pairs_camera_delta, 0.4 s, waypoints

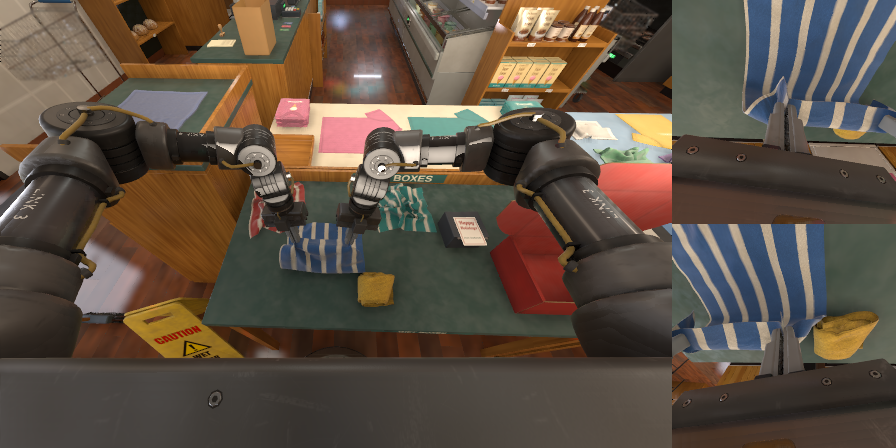R 40 46 662, -19 68 71, 98 11 16, 2. L -121 41 665, 14 69 71, 99 -5 -16, 3. Base. Head 0 54. Camera 1503, 0 -58 -81

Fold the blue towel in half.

R: position x=+4 y=-37 z=+75 rotation rx=+6.4 ry=+0.8 rz=+1.1 grip=+1 | L: position x=+3 y=-37 z=+75 rotation rx=+6.3 ry=-0.4 rz=-1.2 grip=+2 | base forward=+0 left=+0 turn_left=+0.0 | head pan=-0.1 tilt=-0.1
